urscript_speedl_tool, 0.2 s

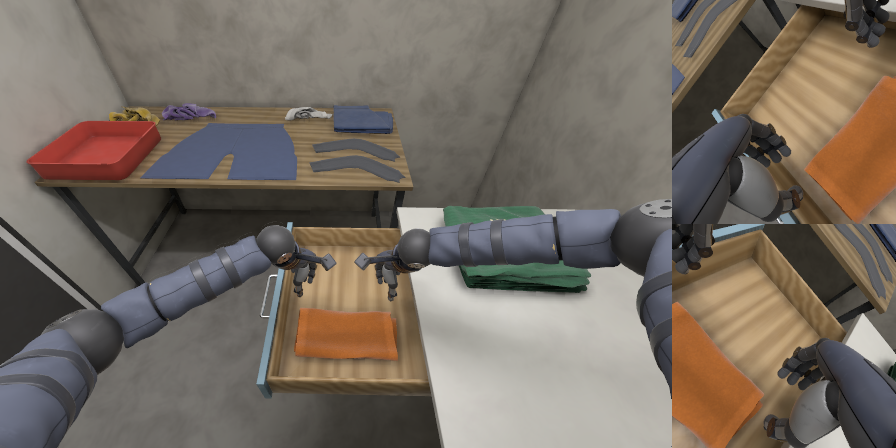R 127 629 404, 5 97 -23, -19 23 95, 45, tips 15 17 124, 21 77 125, 4 77 125, -13 78 122, -28 81 109. L -81 630 410, -7 97 -22, -31 -23 -92, 37, tips 15 -22 124, 21 -74 125, 4 -74 125, -13 -75 122, -28 -78 109. Base. Head 0 45. Camera 1495, 0 71 71, 100 0 0

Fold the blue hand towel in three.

speedl(in_tool([0.002, -0.079, -0.141, -0.32, 0.02, 0.12]), a=5) # right
rq_move(133) # right
set_thumb([0.000, 0.000, 0.000]) # right
set_index([0.000, 0.000, 0.000]) # right
set_middle([0.000, 0.000, 0.000]) # right
set_ring([0.000, 0.000, 0.000]) # right
set_little([0.000, 0.000, 0.000]) # right
speedl(in_tool([-0.020, 0.106, -0.136, 0.33, -0.01, 0.07]), a=5) # left
rq_move(150) # left
set_thumb([0.000, 0.000, 0.000]) # left
set_index([0.000, 0.000, 0.000]) # left
set_middle([0.000, 0.000, 0.000]) # left
set_ring([0.000, 0.000, 0.000]) # left
set_little([0.000, 0.000, 0.000]) # left
set_base([0.000, 0.000, 0.00])
set_head([0.00, 0.00])
